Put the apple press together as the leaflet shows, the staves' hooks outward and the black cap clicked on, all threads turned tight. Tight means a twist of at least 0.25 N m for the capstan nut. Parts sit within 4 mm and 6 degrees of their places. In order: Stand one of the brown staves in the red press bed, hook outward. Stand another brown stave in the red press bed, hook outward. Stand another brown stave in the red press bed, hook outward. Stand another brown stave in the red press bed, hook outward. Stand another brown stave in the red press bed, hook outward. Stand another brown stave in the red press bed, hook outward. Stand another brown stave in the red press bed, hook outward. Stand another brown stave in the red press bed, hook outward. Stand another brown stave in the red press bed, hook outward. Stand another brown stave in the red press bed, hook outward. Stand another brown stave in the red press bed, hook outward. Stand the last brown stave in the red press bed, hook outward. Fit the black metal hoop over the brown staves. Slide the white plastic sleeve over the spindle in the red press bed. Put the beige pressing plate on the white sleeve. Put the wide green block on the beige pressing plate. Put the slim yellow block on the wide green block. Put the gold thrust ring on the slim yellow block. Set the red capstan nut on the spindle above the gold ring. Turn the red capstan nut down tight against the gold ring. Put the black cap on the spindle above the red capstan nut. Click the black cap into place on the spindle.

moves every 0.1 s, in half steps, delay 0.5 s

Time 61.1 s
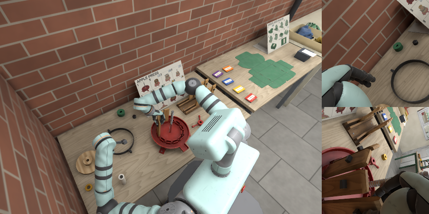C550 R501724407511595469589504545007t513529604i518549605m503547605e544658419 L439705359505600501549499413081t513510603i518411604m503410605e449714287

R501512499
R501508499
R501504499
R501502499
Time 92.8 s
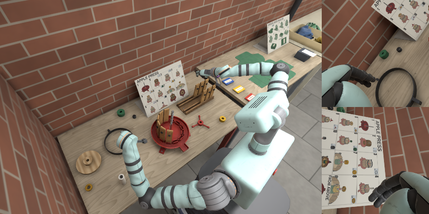C550 R577709497496589546409478535025t513520605i518558605m504558605e665650444 L460712366500600500543500410081t513510603i518411604m503410605e490722301

R515514487479524502500
R510510492487516502500
R504504496
hold
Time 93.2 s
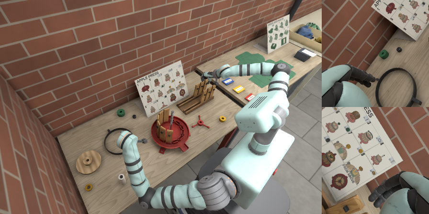C550 R586716492501599511432493573025t513520605i518558605m504558605e666650444 L460712366500600500543500410081t513510603i518411604m503410605e490722301

hold
R501528496
R501552496
R500560497
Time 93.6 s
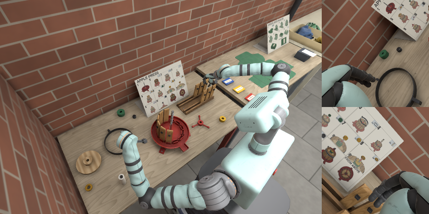C550 R588718490500600500442500581025t513520605i518558605m504558605e666650444 L460712366500600500543500410081t513510603i518411604m503410605e490722301

R499560499t500502500i500498500m500498500
R501556499t500505499
R503548497t500503500m500498500
R501528499t500505500i500496500m500495500
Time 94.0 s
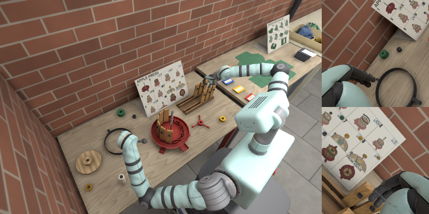C550 R588724490500600500441500581025t513520605i518558605m504558605e665652445 L460712366500600500543500410081t513510603i518411604m503410605e490722301

R500510497i500496500m500495500
Rt500504500i500496500m500495500
R501500499t500505500i500495500m500495500
Rm500495500
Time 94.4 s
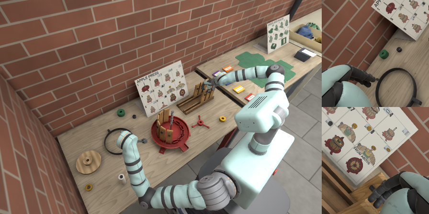C550 R588736490500600500441500581020t513523604i518556605m504556605e662656447 L460712366500600500543500410081t513510603i518411604m503410605e490722301

Rt500505500i500495500m500494500
Rt500503499i500499499m500499499
Rt500507497i500497498m500499498
Rt501511496i500495498m500497498
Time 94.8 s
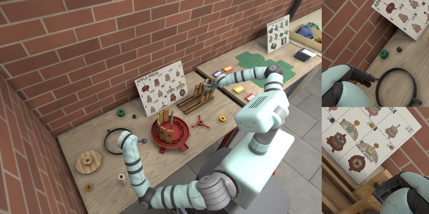C550 R588737490500600500441500581010t513528605i518551605m504550606e661656448 L460712366500600500543500410081t513510603i518411604m503410605e490722301

R501496499t501511496i499494498m500496498
R501474499
R498454496
R491450483
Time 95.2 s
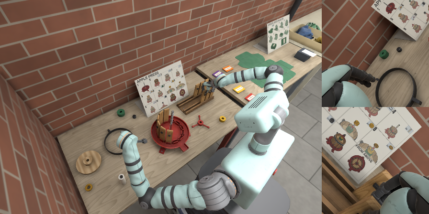C550 R588737490500600500441500581008t513529605i518549605m504549606e661656448 L460712366500600500543500410081t513510603i518411604m503410605e490722301

R479458467500502500500
R460468442500506500500
R442474418500508500500
R435478405500506500500e451480509
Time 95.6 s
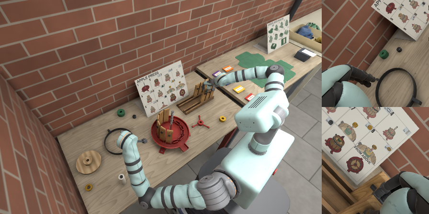C550 R588732490500600500441500581007t513530604i517549605m504549605e663654446 L460712366500600500543500410081t513510603i518411604m503410605e490722301

R434480403500504500500e438474509
R433480401500504500500e428474508
R433478401499506501500e418474504
R434480403497506500500e409466496
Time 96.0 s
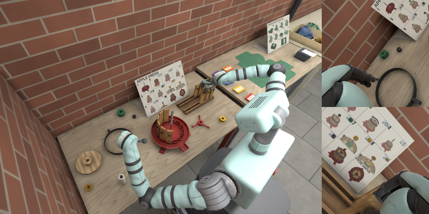C550 R579724478500600500444500583007t513530604i517549605m504549605e660651447 L460712366500600500543500410081t513510603i518411604m503410605e490722301

R436482401500504500500
R438486398500504500500
R438488398499506501500
R440490397499508501500
